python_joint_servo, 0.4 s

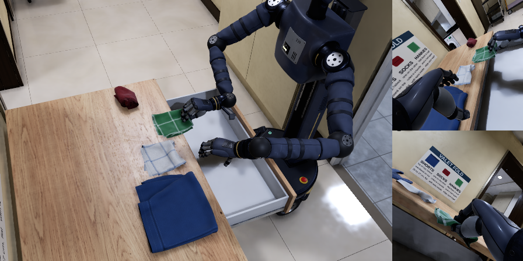R joints 53 17 -98 90 -39 -81 106, 605 1 818, 79 0 -62, 62 0 79, 0, tips 15 37 126, 22 51 126, 5 51 126, -13 48 122, -27 49 109. L joints 52 58 -43 82 102 -58 -44, 614 318 933, 17 -20 -97, -62 74 -26, 80, tips 15 1 124, 21 -94 125, 4 -94 126, -12 -95 121, -27 -94 107. Torso joints 653. Base. Camera 1085 1075 2046, -30 -60 -74, -92 38 6
right.servo_j([0.919, 0.294, -1.704, 1.562, -0.678, -1.408, 1.858])
right.gripper.move(0.000)
right.move_thumb(0.015, 0.037, 0.126)
right.move_index(0.022, 0.051, 0.126)
right.move_middle(0.005, 0.051, 0.126)
right.move_ring(-0.013, 0.048, 0.122)
right.move_little(-0.027, 0.049, 0.109)
left.servo_j([0.903, 1.013, -0.749, 1.423, 1.786, -1.021, -0.760])
left.gripper.move(0.080)
left.move_thumb(0.015, 0.001, 0.124)
left.move_index(0.021, -0.094, 0.125)
left.move_middle(0.004, -0.094, 0.126)
left.move_ring(-0.012, -0.095, 0.121)
left.move_little(-0.027, -0.094, 0.107)
torso.move(0.653)
base.move(0.000, 0.000, 0.000)

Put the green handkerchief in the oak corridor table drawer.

right.servo_j([0.918, 0.308, -1.698, 1.615, -0.676, -1.436, 1.827])
right.move_thumb(0.020, 0.075, 0.108)
right.move_index(0.018, 0.030, 0.116)
right.move_middle(0.005, 0.041, 0.121)
right.move_ring(-0.012, 0.047, 0.122)
right.move_little(-0.028, 0.049, 0.109)
left.move_middle(0.004, -0.094, 0.125)
left.move_ring(-0.012, -0.094, 0.122)
left.move_little(-0.028, -0.096, 0.107)
